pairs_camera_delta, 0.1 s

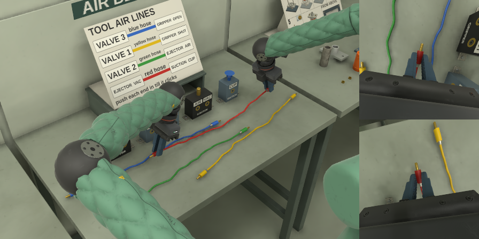R 358 -129 1697, 24 61 76, 66 47 -59, 12. L -74 104 1417, -23 86 45, -65 -48 59, 12. Base. Camera 1038, -1 -77 -63

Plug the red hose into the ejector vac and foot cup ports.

R: position x=-10 y=-34 z=-27 rotation rx=+0.4 ry=-3.8 rz=-2.5 grip=-12 | L: position x=+5 y=-47 z=-11 rotation rx=+0.5 ry=+3.6 rz=+3.5 grip=-12 | base forward=+0 left=+0 turn_left=+0.0
